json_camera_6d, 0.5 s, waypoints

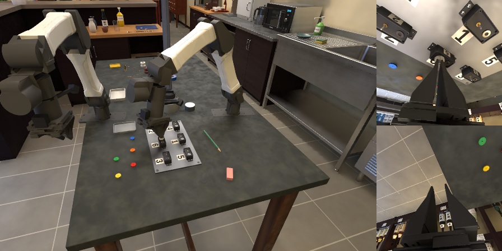R -360 31 637, -1 86 51, 100 -4 8, 20. L -100 35 802, -17 90 41, 69 40 -60, 5. Camera 1375, 2 -83 -56
{"right": {"position": [-0.360, 0.031, 0.637], "rotation": [-0.085, -0.512, 0.855, 0.996, -0.035, 0.078], "gripper": 0.020}, "left": {"position": [-0.100, 0.035, 0.802], "rotation": [0.699, -0.182, 0.691, 0.694, 0.404, -0.596], "gripper": 0.005}}

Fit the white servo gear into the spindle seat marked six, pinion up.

{"right": {"position": [-0.360, 0.031, 0.637], "rotation": [-0.083, -0.513, 0.854, 0.996, -0.035, 0.076], "gripper": 0.020}, "left": {"position": [-0.100, 0.038, 0.803], "rotation": [0.699, -0.178, 0.693, 0.694, 0.405, -0.596], "gripper": 0.003}}
